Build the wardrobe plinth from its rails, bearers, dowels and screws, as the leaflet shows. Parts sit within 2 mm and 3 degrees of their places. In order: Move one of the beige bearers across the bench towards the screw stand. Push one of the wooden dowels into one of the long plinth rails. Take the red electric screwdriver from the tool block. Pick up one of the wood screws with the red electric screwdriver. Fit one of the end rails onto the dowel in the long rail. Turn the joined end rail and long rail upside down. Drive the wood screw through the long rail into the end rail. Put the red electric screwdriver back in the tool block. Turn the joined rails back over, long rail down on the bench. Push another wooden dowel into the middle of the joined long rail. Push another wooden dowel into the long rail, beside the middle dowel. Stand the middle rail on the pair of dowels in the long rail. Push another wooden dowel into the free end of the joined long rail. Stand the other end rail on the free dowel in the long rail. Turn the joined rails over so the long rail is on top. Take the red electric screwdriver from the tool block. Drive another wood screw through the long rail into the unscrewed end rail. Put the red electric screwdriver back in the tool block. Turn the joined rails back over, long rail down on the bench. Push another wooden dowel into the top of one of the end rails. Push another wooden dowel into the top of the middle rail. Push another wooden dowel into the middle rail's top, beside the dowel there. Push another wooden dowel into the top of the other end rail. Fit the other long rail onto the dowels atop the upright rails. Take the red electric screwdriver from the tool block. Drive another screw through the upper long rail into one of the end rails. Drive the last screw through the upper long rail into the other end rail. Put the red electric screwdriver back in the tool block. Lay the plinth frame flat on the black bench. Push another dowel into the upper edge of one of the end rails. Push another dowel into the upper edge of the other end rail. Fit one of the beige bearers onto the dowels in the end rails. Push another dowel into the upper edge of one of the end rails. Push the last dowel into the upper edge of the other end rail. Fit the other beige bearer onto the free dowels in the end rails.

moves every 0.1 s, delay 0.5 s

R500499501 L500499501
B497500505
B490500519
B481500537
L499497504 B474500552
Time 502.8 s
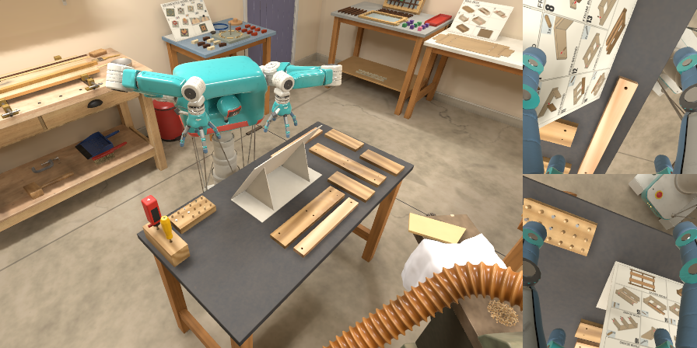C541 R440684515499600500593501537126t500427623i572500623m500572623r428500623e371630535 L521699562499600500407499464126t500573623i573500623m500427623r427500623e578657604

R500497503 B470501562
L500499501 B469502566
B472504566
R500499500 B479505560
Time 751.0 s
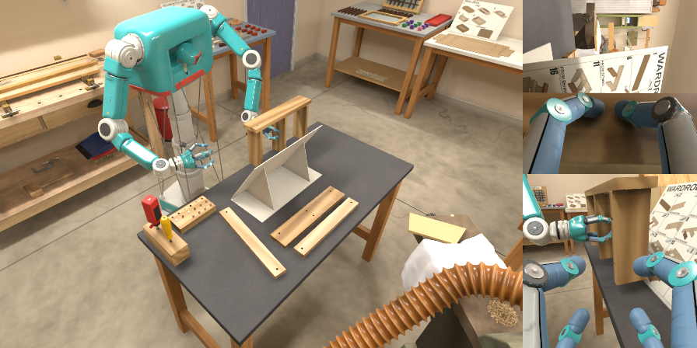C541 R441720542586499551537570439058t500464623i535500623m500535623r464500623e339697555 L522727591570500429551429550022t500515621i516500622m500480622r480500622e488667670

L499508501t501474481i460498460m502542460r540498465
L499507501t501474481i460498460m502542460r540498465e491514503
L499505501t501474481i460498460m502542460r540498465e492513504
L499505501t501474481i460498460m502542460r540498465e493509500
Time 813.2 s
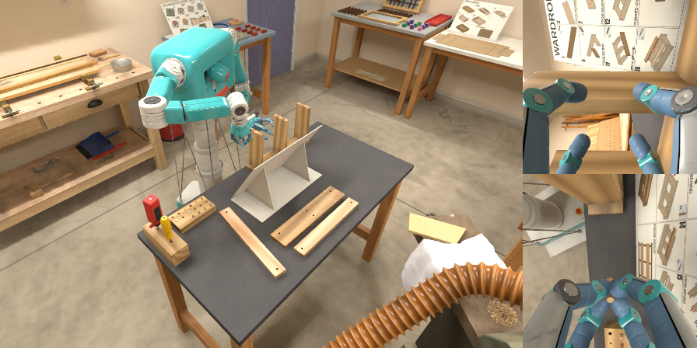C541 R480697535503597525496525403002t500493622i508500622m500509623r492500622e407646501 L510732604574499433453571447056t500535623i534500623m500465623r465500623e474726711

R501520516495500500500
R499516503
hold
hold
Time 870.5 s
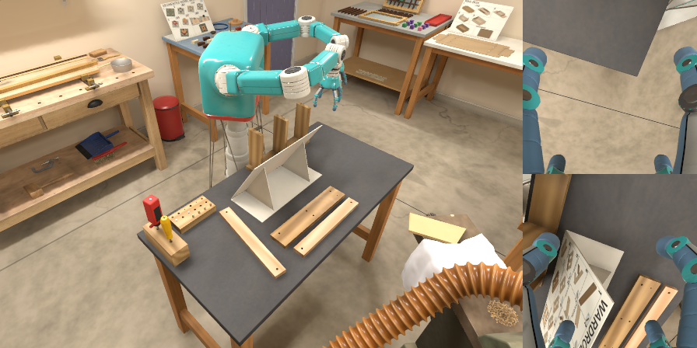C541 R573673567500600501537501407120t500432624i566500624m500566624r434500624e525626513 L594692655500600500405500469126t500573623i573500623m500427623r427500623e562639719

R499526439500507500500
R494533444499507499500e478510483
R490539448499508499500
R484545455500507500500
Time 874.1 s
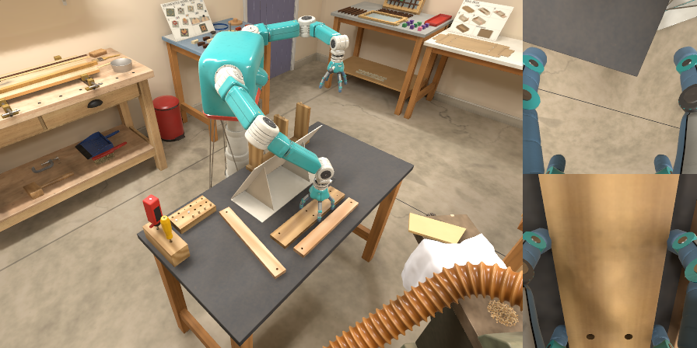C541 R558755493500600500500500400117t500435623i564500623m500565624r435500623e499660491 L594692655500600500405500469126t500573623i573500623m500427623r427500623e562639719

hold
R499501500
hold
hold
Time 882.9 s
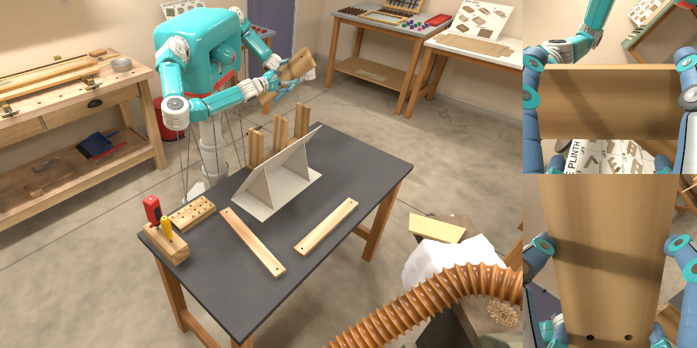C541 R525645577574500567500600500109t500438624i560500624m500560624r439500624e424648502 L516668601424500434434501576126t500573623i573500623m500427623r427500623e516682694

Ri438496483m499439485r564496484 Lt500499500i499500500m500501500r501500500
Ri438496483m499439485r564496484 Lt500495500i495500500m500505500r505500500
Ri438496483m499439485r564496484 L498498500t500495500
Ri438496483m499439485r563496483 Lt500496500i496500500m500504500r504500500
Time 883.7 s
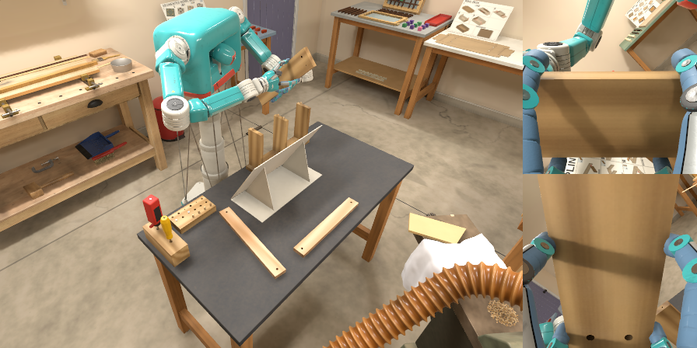C541 R525645577574500567500600500109t500438624i560500624m500560624r439500624e424648502 L513668598424500435435501576125t500570623i569500624m500431624r431500624e516683692

Ri438496483m499439485r563496484 Li496500500
Ri438496483m499439485r564496483 L498499499t500497500i496500500
Ri438496483m499439485r564496483 L498499499i501500500
Ri438496483m499439485r564496483 Lt500501500i499500500m500502501r503500501
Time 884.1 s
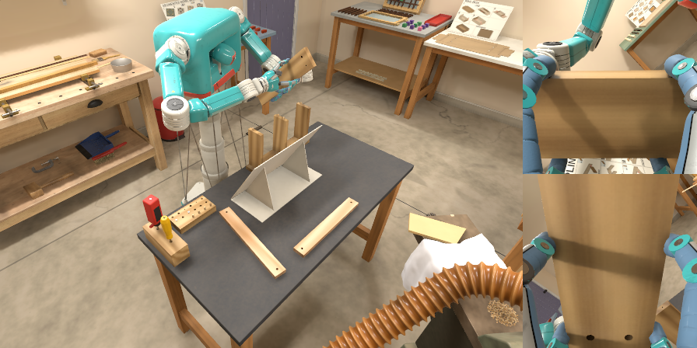C541 R525645577574500567500600500109t500438624i560500624m500560624r439500624e424648502 L513668598424500435435501576121t500565623i563500624m500430623r435500623e515683692

Ri438496483m499439485r564496483 Lt500484502i472500500m500528504r530500503
Ri438496483m499439485r564496483 Lt500467499i449500492m500554499r553500496
Ri438496483m499440485r564496483 Lt500456494i438500481m500565489r565500486
Rt500541496i440497485m499442487r562497485 Lm500563489r563500486
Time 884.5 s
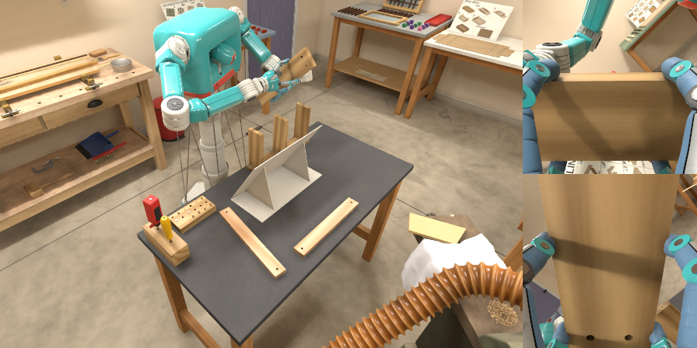C541 R525645577574500567500600500109t500438624i560500624m500560624r439500624e424648502 L512668597424500435435501576118t500562623i561500623m500430623r432500623e515683692

R499499500t500520501i469498499m499470500r532498500
R498499500t500499500i500500501m500500501r500500501
Rt500499500i501500500m500501500r499500500
R498498499t500498500i502500500m500502500r498500500
R495498497t500497500i503500500m500503500r497500500 L499498500500500500500
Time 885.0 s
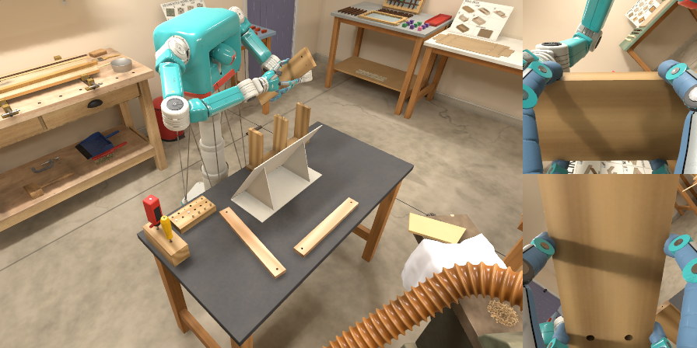C541 R524645577574500567499600500109t500438624i560500624m500560624r439500624e424648502 L512668597424500435435501576109t500559624i558500624m500436625r438500624e515683692

R491499494t500491499i508500500m500507500r493500500
R486499489t500491500i509500500m500508500r493500500
R482499485t500495499i507500499m500506499 L499497501
R482498485t500501500i502500500m500502500
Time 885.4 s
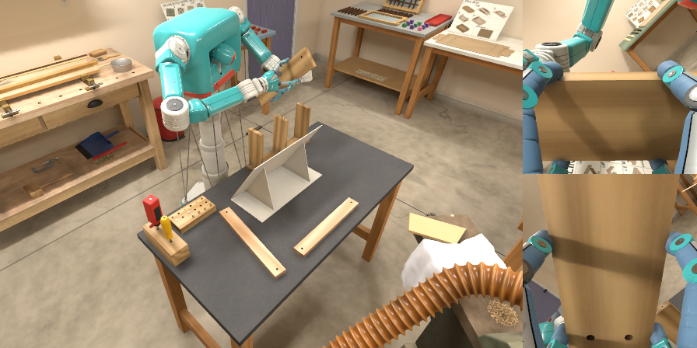C541 R524645577574500567500600500114t500436623i563500624m500563624r436500624e424648502 L512668597424500435435500576109t500559624i558500624m500436625r438500624e515683692

R486498488t500502500i499500500
R491499493m500499500 Li440501481m501562489r562501486
Li439501481m501562489r562502486
Li439502481m501562489r562502486
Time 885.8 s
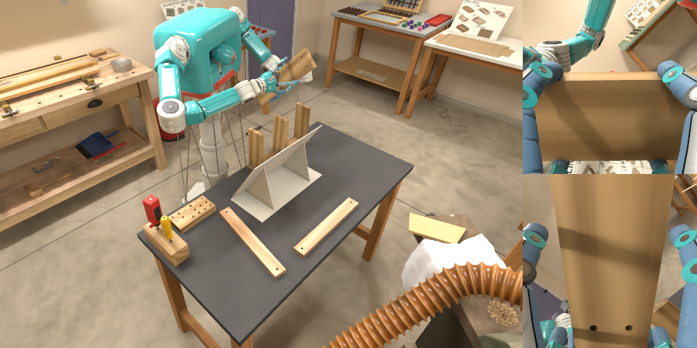C541 R520645573574500567500600500126t500426623i573500623m500572624r428500623e416652503 L512668597424501435435500576109t500559624i558500624m500436625r438500624e515683692

R499498501 Li439502481m502562489r562502486
Rt500501500r501500500 Li439502481m502562489r562502486
R492498503t500509500i491500500m500492500r509500500 L506499499500501496500i439502481m502562489r562502486
R483498507t500512500i488500500m500489500r512500500 L518500496502501490500i439502481m502562489r562502486
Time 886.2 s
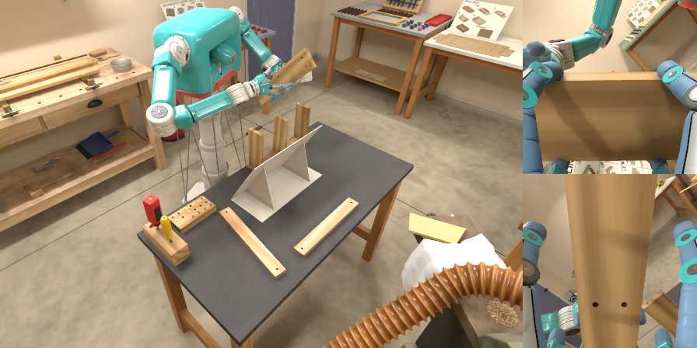C541 R515645568574500567499600500126t500427623i572500623m500572624r427500624e410655503 L512668597424500435435500576109t500559624i558500624m500436625r438500624e515683692

R473499511t500511499i489500499m500490499r510500499 L531502493505501482500i439502481m502562489r562502486
R465499514t500508500i490500499m500491499r509500499 L543504490507502476500i439502481m502562489r562502486
R465498514t500506500i489500500m500490499r510500499 L546504491508503473500i439502481m502562489r562502486
R472498511t500505500i488500500m500489500r511500500 L541504494509504471500i439502481m502562489r562503486
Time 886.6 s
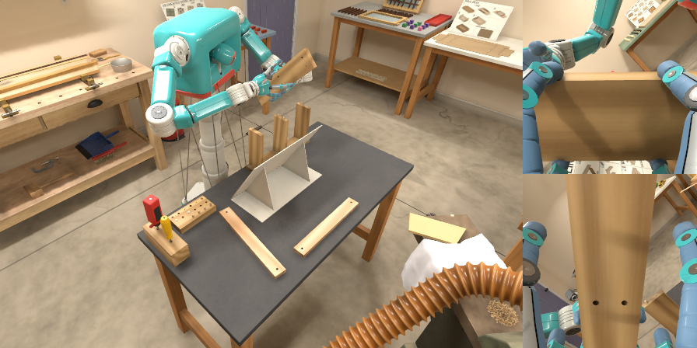C541 R515645569574500567500600500126t500429623i572500623m500572624r429500624e410655503 L512668597424501435435500576109t500559624i558500624m500436625r438500624e516682691

R482499508t500505500i488500500m500488500r512500500 L534504497510506470500i439502481m502562489r562503486
R492499504t500506500i488500500m500488500r512500500 L528504500510507471500i439503481m502561489r562503486
Rt500508500i488500500m500488500r512500500 L521505502510508472500i439503481m503561489r562503486e509467491
Rt500508500i488500500m500488500r512500500 L515505505511508472500i439503481m503561489r562503486
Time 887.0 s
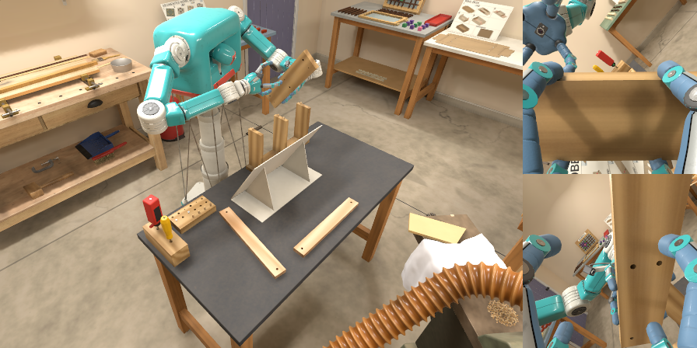C541 R505645573574500567499600500104t500442623i558500623m500559623r441500624e402650502 L525671594425523438438509578109t500559624i558500624m500436625r438500624e525671686

R499498501t500508500i488500500m500488500r512500500 L508504508511509473500i439503481m503561490r562503486
Rt500510500i488500500m500488500r512500500 L500505510512511474500i439503481m503561490r562503486
R503501497496500501500t500512500i488500500m500488500r513500500 L493505513513511475500i439503481m503561490r562503486
R511505491490499503500t500512500i488500500m500488500r513500500 L485505516514511476500i439503481m503561490r562503486
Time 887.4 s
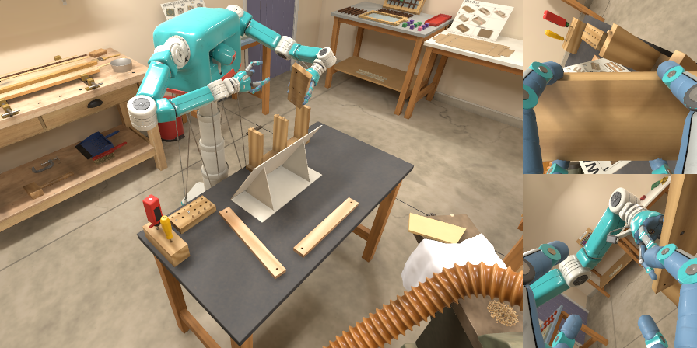C541 R497645576574500567499600500080t500450623i542500623m500544623r457500623e396647502 L543675593441565452455522586109t500559624i558500624m500436625r438500624e534648676

R521509485484498505500t500512500i494500500m500489500r508500500 L480510518514511479500i439503481m503561490r562503486
R529512480478497507500t500513500i494500500m500494500r506500500 L479517518513511481500i439503481m503561490r562504486
R531514479474496509500t500512500m500495500r504500500 L483522513510508487500i439503481m503561490r562504486
R529515480473495510500t500509496i483500493m500484493r517500493 L490523507505504494500i439503481m503561490r562504486
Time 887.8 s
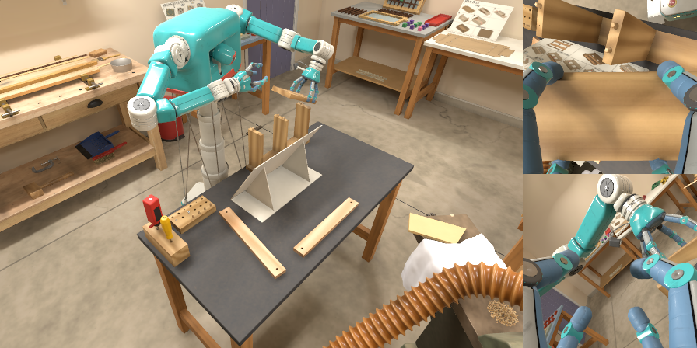C541 R497645576574501567499600500055t500461623i528500623m500530623r471500623e397646501 L546679597468591474478519596109t500559624i558500624m500436625r438500624e536641676

R524516485473494511500t500504500i498500500m500498500r502500500 L496517503i439503481m503560490r562504486
R518517491472493512500t500509496i488500494m500489494r511500494 L498506501i439503480m503560490r562504486
R513517496473492512500t500516492i481500487m500481487r519500487 Li439504480m503560490r562504486
R509517500474491512500t500498501i506500502m500506502r494500502 Li439504480m503560490r562504486
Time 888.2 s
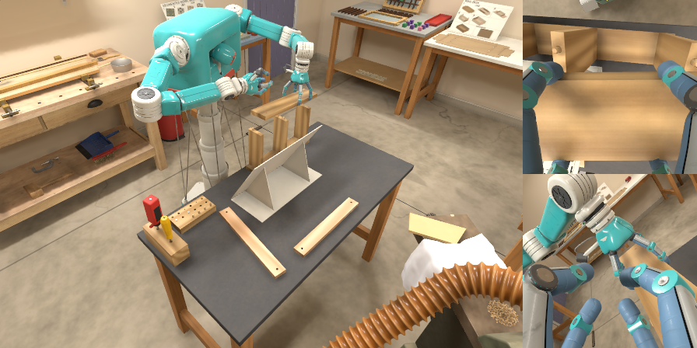C541 R505650570571521567493597478031t500475623i520500624m500519624r480500624e405635498 L540685604494600495496504600109t500559624i558500624m500436625r438500624e536640677

R504517504474490513500 Li439504480m503560490r561504486
R500517508475489513500t500493504e541487514 Li439504481m503560491r561504487
R495517513476488514500 Li439504481m503560491r561504487
R490518518477487515500 Li439504481m504560491r561504487
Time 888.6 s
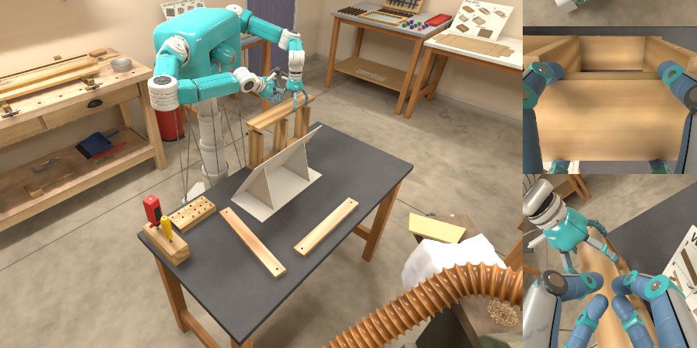C541 R517660562557561554481574436007t500488620i508500619m500508619r492500619e425625499 L538693606500600501500499600109t500559624i558500624m500436625r438500624e535643677

R485518522479487516500 Li439504481m504560491r561504487
R481517525481487516500 Li439504481m504559491r561504487
R481514524484489514500 Li439504481m504559491r561504487
R484510519487491511500 Li439504481m504559491r561504487
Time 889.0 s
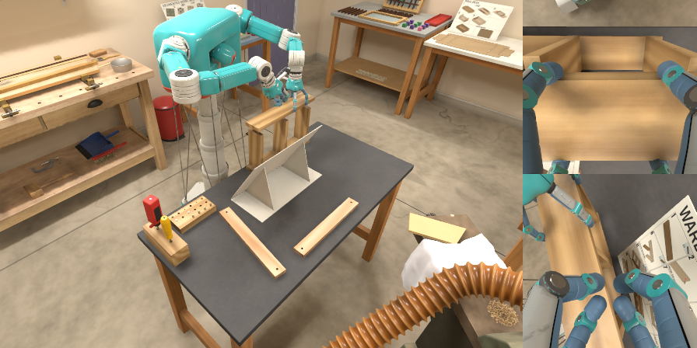C541 R518669563535587533482542411018t500484623i515500622m500516622r485500623e443620505 L538693606500600501500499600109t500559624i558500624m500436625r438500624e535643677

R489505511492495506500 Li438504480m504559491r561505487
R495501505497498502500 Li438504480m504559491r561505487
Li438504480m504559491r561505487
Li438504480m504559491r561505487
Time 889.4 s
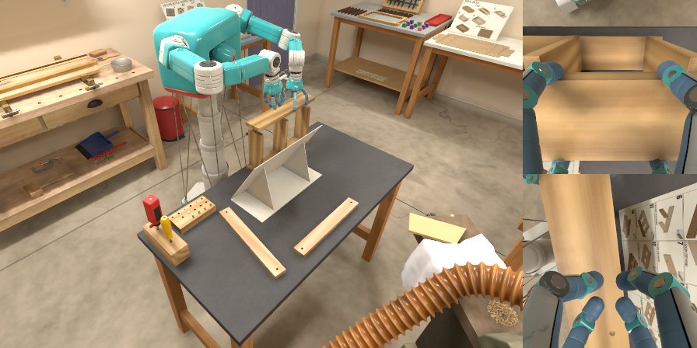C541 R512677572509599509494510401020t500483623i517500623m500517623r484500623e460618515 L538693606500600501500499600109t500559624i558500624m500436625r438500624e535643677

Li438504480m504559491r561505487
Li438504480m504558491r561505487
Li438504480m504558491r560505487
L499496500i438504480m504558491r560505487
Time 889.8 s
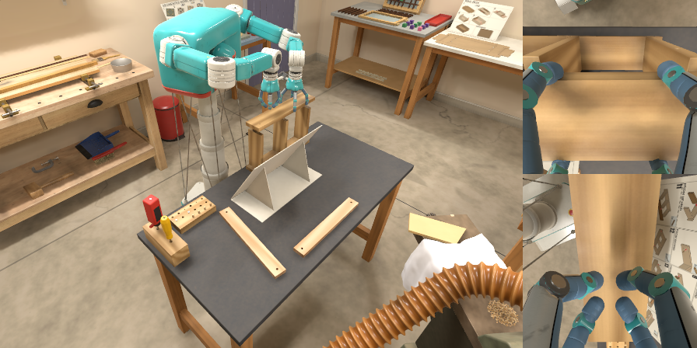C541 R508679576501600500500500400020t500483623i517500623m500517623r484500623e465618519 L538693606500600501500499600109t500559624i558500624m500436625r438500624e535643677

Li438504480m504558491r560505487
Li438505480m504558491r560505487
Li438505480m504558491r560505487
Li438505480m504558491r560505487
R499501501 L499498501i438505480m504558491r560505487
R499508503 L498501501i438505481m504558492r560505488
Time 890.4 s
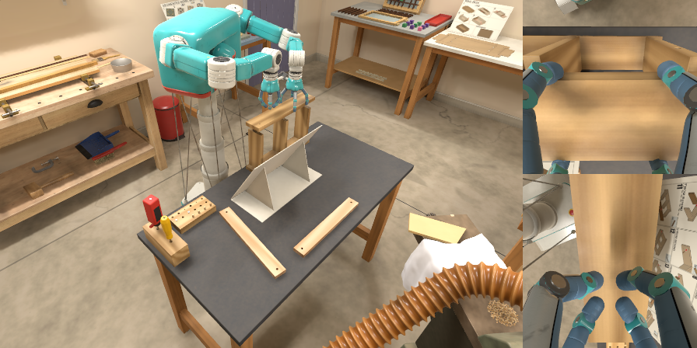C541 R508679576501600500500500400020t500483623i517500623m500517623r484500623e465618519 L538692606500600501500499600109t500559624i558500624m500436625r438500624e535643677

R499516505 L498504502i438505480m504557492r560505488
R499520505500501500500 L498505503500501501500i438505480m505557492r560505488
R498521505 L498505503i438505480m505557492r560506488
R498521506 L498505502i438505480m505557492r560506488
R499518505 L498504502499501501500i438505480m505557492r560506488
R499513503 L498504502i438505480m505557492r560506488
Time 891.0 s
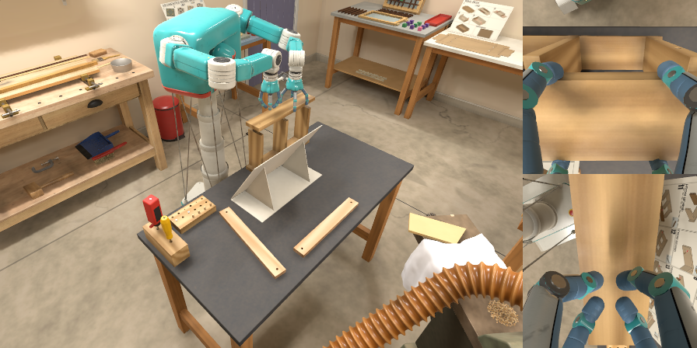C541 R508682576500600500500500400020t500483623i517500623m500517623r484500623e466620520 L538693606500600501500499600109t500559624i558500624m500436625r437500624e535644678

R499508501 L499504501i438505480m505557492r560506488
R499506500 L498503500i438505480m505557492r560506488
R499507500 L499502500i438505480m505557492r559506488
R499509500 L499504501i438505480m505556492r559506488
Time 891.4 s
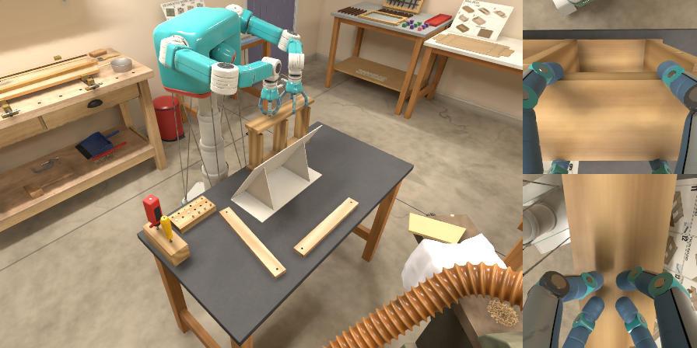C541 R508691578500600500499500400020t500483623i517500623m500517623r484500623e467625521 L538696607500600501501499600109t500559624i558500624m500436625r437500624e535645678

R499510500m500500501 L499505501i438505480m505556492r559506488
R499510500t500499501i501500501r499500501 Li438505480m505556492r559506488
L499504501i438505480m505556492r559506488
Li438505480m505556493r559506488
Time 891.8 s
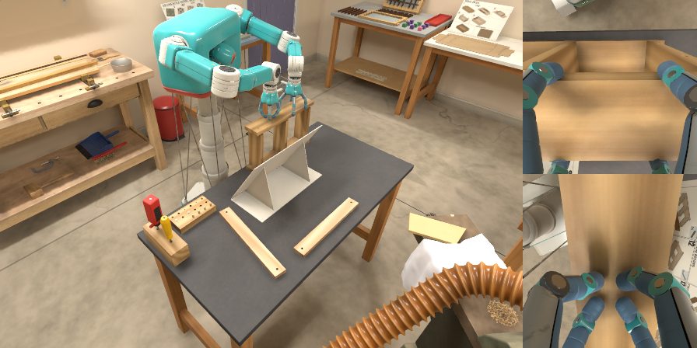C541 R509695579501600500499500400019t500484623i516500623m500517623r484500623e467627522 L537699607500600501501499600109t500559624i558500624m500436625r437500624e535647678

Rt500498501 Li438505480m505556493r559506488
R499510500 L499505501i438505480m505556493r559506488
R499514500 L499508501i438506480m505556493r559506488
R499518500 L498511501i438506480m505556493r559506488
R499520500i502500502m500500502r498500502 L498514501i438506480m505556493r559506488
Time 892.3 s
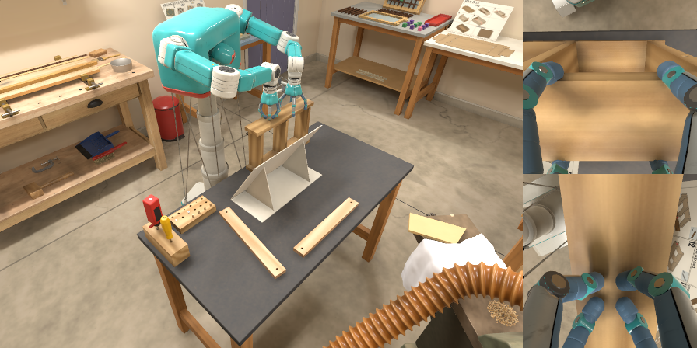C541 R509695579501600500499500400019t500484623i516500623m500517623r484500623e467628522 L537700607500600501501499600109t500559624i558500624m500436625r437500624e535647678

R499522500t500498502 L498516501500500501500i438506480m505556493r559506488
Li440500481m500564488r564500485
Rt500497502
Rm500501502
hold
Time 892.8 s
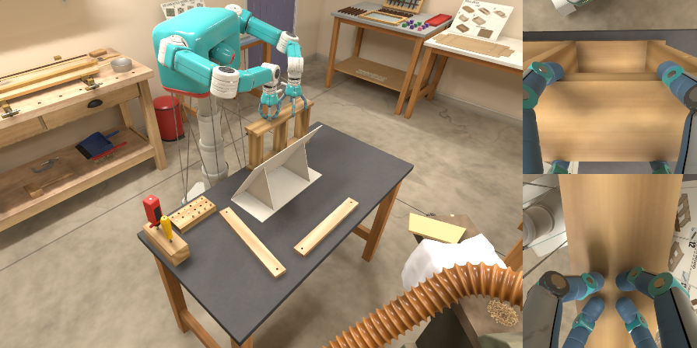C541 R509696579502600500499500400019t500484622i516500623m500517623r484500622e467628522 L537700607500600501501499600109t500559624i558500624m500436625r437500624e534647678

Ri503500502m500502502 L498514501
Rt500496502r497500503 L498517501
R499521500 L498520501
L498523501
Ri504500502 L498525501
hold
Rt500495502m500503502
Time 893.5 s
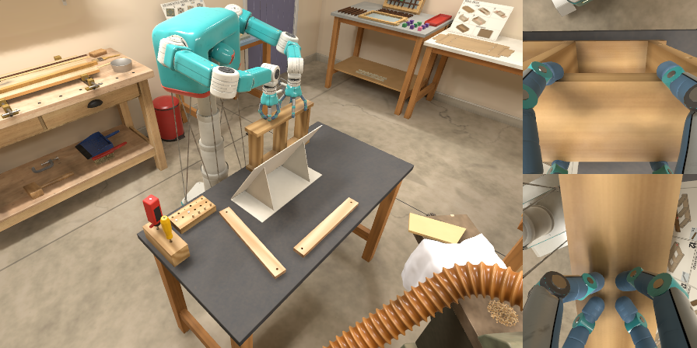C541 R509697579502600500499500400018t500484623i516500623m500516623r484500623e467628522 L537701607500600501501499600109t500558624i558500624m500436625r437500624e534648678

Rr496500503
hold
Rt500495503m500503503
Ri505500502
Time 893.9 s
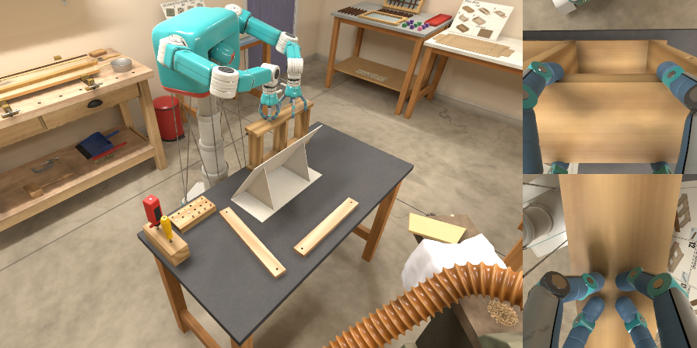C541 R509697579502600499499499400018t500484623i516500623m500516623r484500623e467629522 L537702607500600500501500600108t500558624i557500623m500436625r437500624e534648678

Rt500494503
R499522500m500504503r495500504
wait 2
R499520500t500493503i505500502
R499514500 L499520501
R499506500r494500504 L499515501
R499496500m500505502 L498510501
R499486500r493500503 L498505501
R500481500t500500499i499500499m500501499r497500500 L498501501
R500483500t500504498i497500498m500498498r502500497 L498499501
Rt500505498m500497498r504500497 L498499501
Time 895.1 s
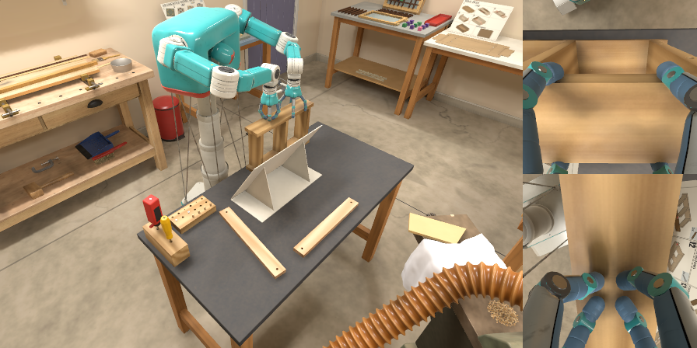C541 R508696579501600499500499400019t500483624i517500624m500516624r485500623e467628522 L537702607500600500501500600108t500558624i557500624m500436625r437500624e534648678

R499496500i498500499
hold
Ri499500500
hold
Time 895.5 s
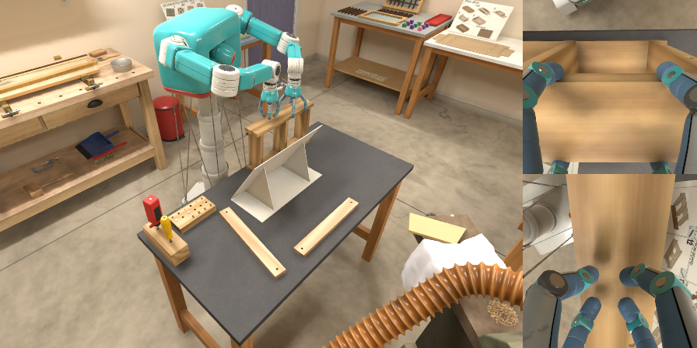C541 R508692579500600500500500400028t500478625i520500625m500520625r479500626e467626521 L537701607500600501501499600108t500558624i557500624m500436625r437500624e534648679

hold
R499500501
R499501501 L499500501
hold
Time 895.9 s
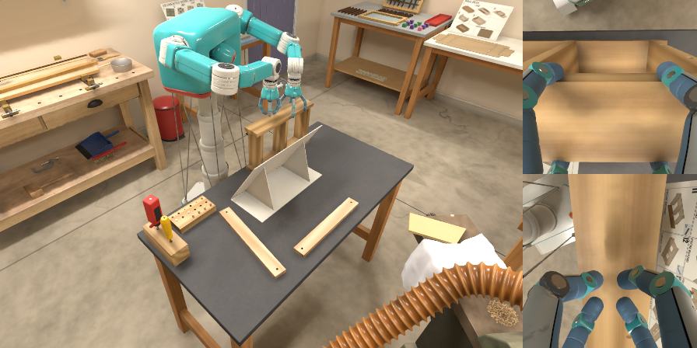C541 R509690579500600500499500400021t500483623i517500623m500517623r483500623e467624521 L537701607500600501501499600108t500558624i557500624m500436625r437500624e534648679

hold
R498499498t500499500i501500500 Lt500460494i443500484m500561490r561500488
R493499488500501500500t500491500i509500500m500509500r491500500 Lt500481500i470500498m500531502r531500501
R487500474500503500500t500483500i517500500m500517500r483500500 L499499500t500501500i500500501m500500501r500500501
R481500459500504500500t500484500i517500500m500517500r483500500e468492472 Lt500502500i501500500m500499500r499500500
R476500448500504500500 L499497500t500502500i502500500m500498500r498500500e501496499
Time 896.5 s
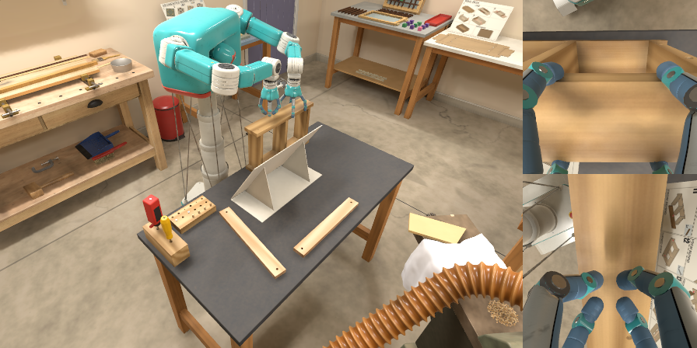C541 R508690579500600500499500400021t500483623i517500623m500517623r483500623e467625521 L537701607500600501501500600108t500558624i557500624m500436625r437500624e534648679

R473500443500505500500 L500489501t500503500i503500500m500500501r498500501
R472501441500505500500 L501480504t500510499i510500500m500498500r495500500
R470501441500505500500 L505475515t500513499i513500500m500497500r495500500
R469500441500505500500 L510475527t500508499i509500499m500497499
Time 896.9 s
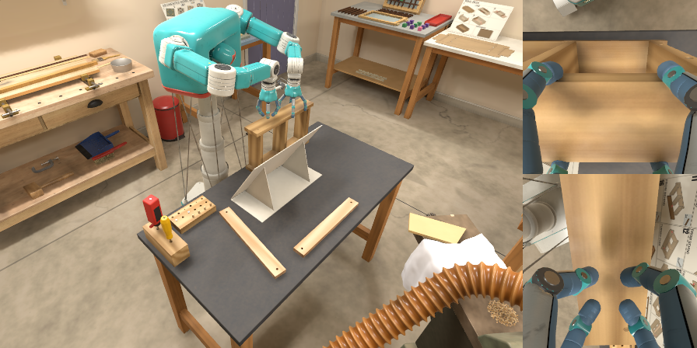C541 R506690574500600500497500400036t500474624i524500623m500524623r476500623e463624517 L537701607500600501501499600111t500559624i559500624m500435625r436500624e534648679

R468500442500506500500 L514483536t500502500i502500500m500497499
R467500442499506500500 L515493539t500499500
R465501443499506500500 L513498533t500499500i499500500
R463501445500506501500 L509499523500500500500
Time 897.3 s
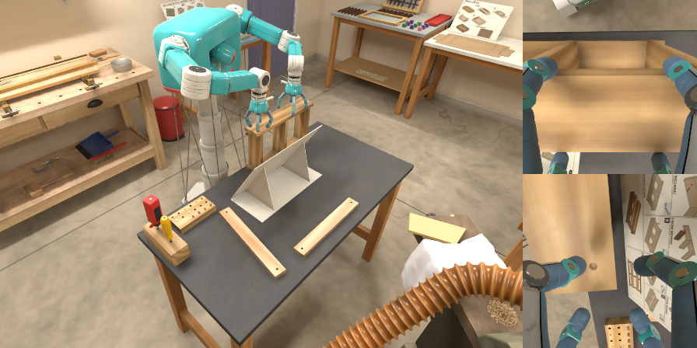C541 R493691546501600500489500401057t500465624i536500623m500535623r465500623e435619502 L538696609499600501501499600124t500569624i568500624m500431625r430500624e536644681

R461501446500506500500 L504499512
R460500446500507500500
R458500448499507500500
R457501449499507500500
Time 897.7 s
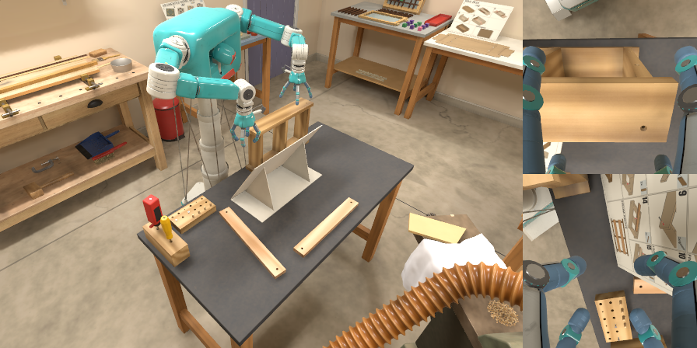C541 R479691521501600500481500402057t500464624i536500623m500536623r464500623e412614498 L544690624499600501501499600126t500573623i573500624m500428624r427500624e540643696

R455501451500507500500
R453501453500507500500
R451501455499507500500 L499499500
R449501457499508500500
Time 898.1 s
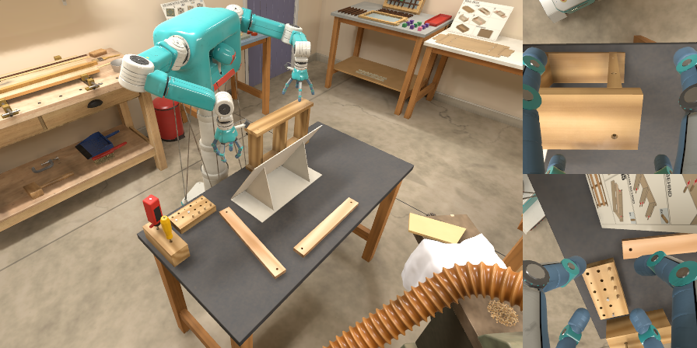C541 R464692501500600500473500404057t500464624i536500623m500536623r464500623e398610500 L546690628499600501501499600126t500573623i572500624m500428624r427500624e540643699

R446501461499508501500
R444500465500508501500
R444500469500508500500
R446501473499507500500
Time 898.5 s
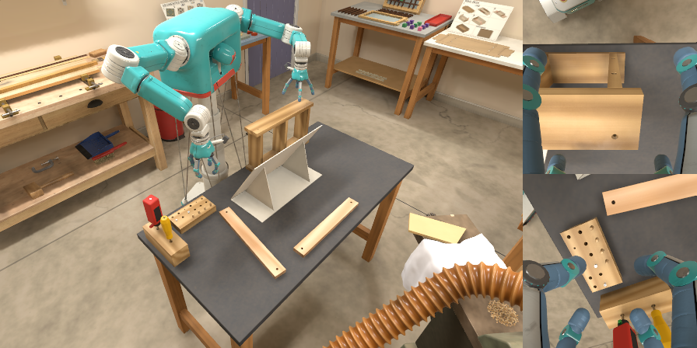C541 R445693480500600500463501407058t500464624i536500623m500536623r464500623e386604504 L546690628499600501501499600126t500573623i572500623m500428624r427500624e540643699

R457501480499505500500
R469500486500504500500
R484499493
hold
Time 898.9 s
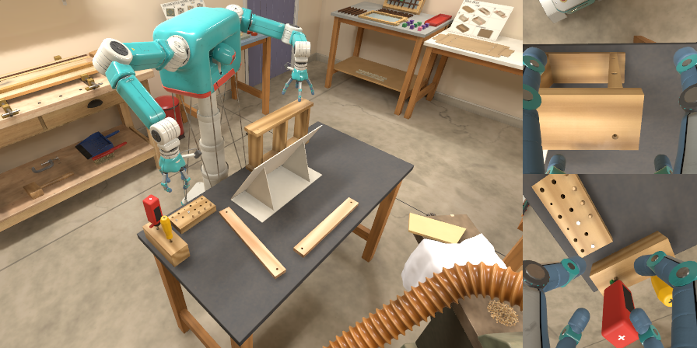C541 R419694461500600500450500413058t500464624i536500623m500536623r464500623e380601508 L546690628499600501501499600126t500573623i572500623m500428624r427500624e540643699

hold
R500499501
hold
hold
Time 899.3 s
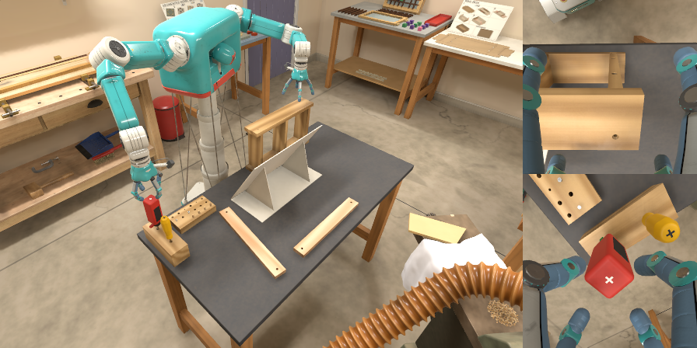C541 R402695453500600500444500417058t500464624i536500623m500536623r464500623e379601508 L546690628499600501501499600126t500573623i572500623m500428624r427500624e540643699

hold
L500499500
hold
hold
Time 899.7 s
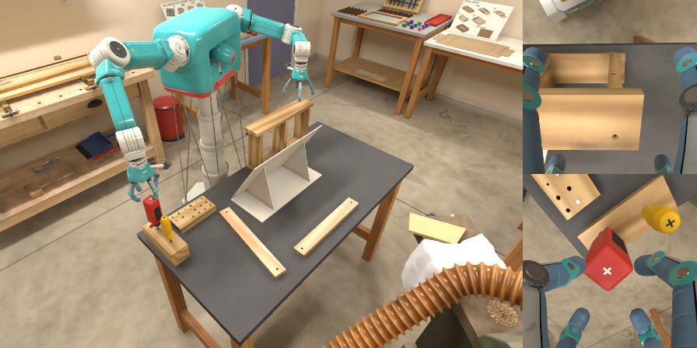C541 R402695453500600500444500417058t500464624i536500623m500536623r464500623e379601508 L546690628499600501501499600126t500573623i572500623m500428624r427500624e540643699

hold
R501509502
R503520503499499500500
R503530503500498500500
R501536502
R501539500
R500538500499500500500
R499531500
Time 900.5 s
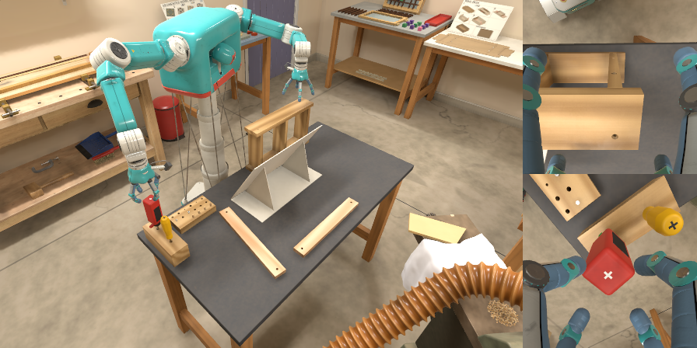C541 R403699454500600500445500417058t500464624i536500623m500536623r464500623e380602507 L546690628499600501501499600126t500573623i572500623m500428624r427500624e540643699

R499523500
R499512500
hold
hold
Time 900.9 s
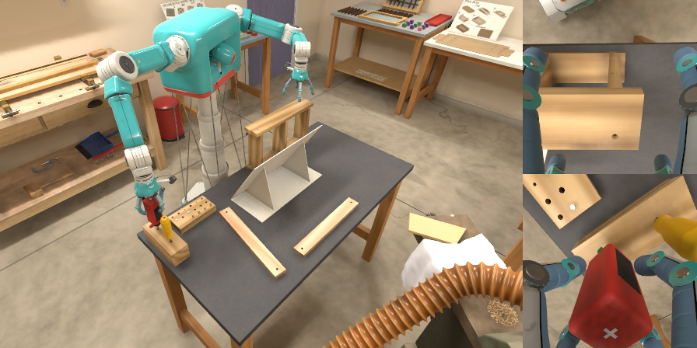C541 R403716454500600500445500416058t500464624i536500623m500536623r464500623e385612503 L546690628499600501501499600126t500573623i572500623m500428624r427500624e540643699

R500500501
Rt500504500i498500500m500498500r503500500
Rt500506500i495500500m500495500r505500500
Rt500506500r506500500
